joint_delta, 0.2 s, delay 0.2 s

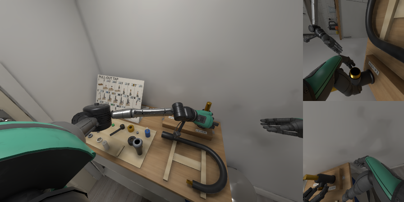R joints 48 39 -24 75 80 -67 47, 624 -204 971, -8 86 -50, 91 -15 -40, 96, tips 15 -12 123, 21 106 124, 4 106 125, -13 107 122, -28 104 102. L joints 62 41 -73 101 46 -31 -41, 586 29 906, 77 -1 -64, 1 100 -1, 63, tips 15 -8 124, 23 -87 125, 6 -86 126, -10 -41 62, -22 -40 56. Torso joints 270. Base. Head 32 31. Camera 119 48 1340, 67 46 -59, 53 -84 -5

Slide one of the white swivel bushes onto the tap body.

R499499500499500501499500t500500500 L505503492505495502510499t500500501i500502500m500500500r500500504l500501504 T501 B500500500
